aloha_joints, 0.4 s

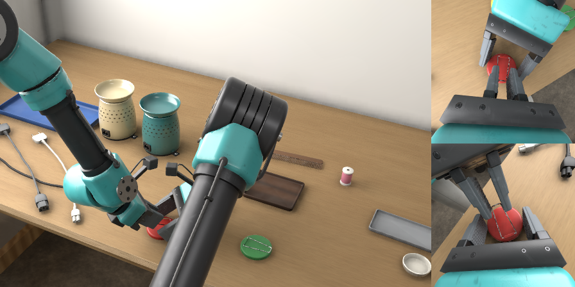R joints -9 56 91 35 66 46, 543 -18 24, -49 68 -55, 81 58 0, 69. L joints -26 42 130 15 -24 -34, 523 -1 51, 51 -42 -75, -63 -78 0, 18. Camera -238 -430 881, 76 28 -59, 37 -93 3
[-0.458, 0.731, 2.265, 0.256, -0.420, -0.587, 0.19, -0.158, 0.972, 1.589, 0.602, 1.158, 0.802, 0.73]

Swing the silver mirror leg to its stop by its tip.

[-0.467, 0.722, 2.277, 0.141, -0.516, -0.477, 0.16, -0.159, 0.973, 1.591, 0.605, 1.159, 0.800, 0.69]
